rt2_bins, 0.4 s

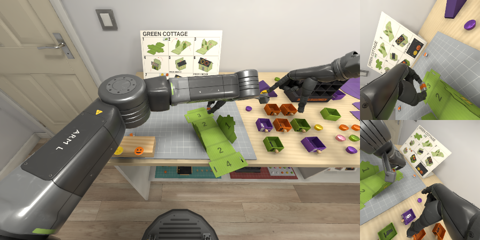R 473 -366 181, -7 13 -99, 87 49 0, 72, tips 15 -12 123, 15 106 124, 6 44 75, -10 40 66, -21 39 60. L 525 -129 87, 2 34 -94, -100 3 -1, 12, tips 15 -28 124, 15 -65 125, 6 -45 63, -10 -43 56, -22 -42 51. Base. Head 0 45. Camera 108 -4 493, 65 0 -76, 0 -100 0

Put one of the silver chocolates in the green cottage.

0 128 128 128 128 128 128 64 128 128 128 128 128 128 128 128 128 128 128 128 128 128 128 88 139 113 128 129 182 255 128 128 128 128 128 128 128 128 128 128 128 128 128 128 128 128 128 128 128 128
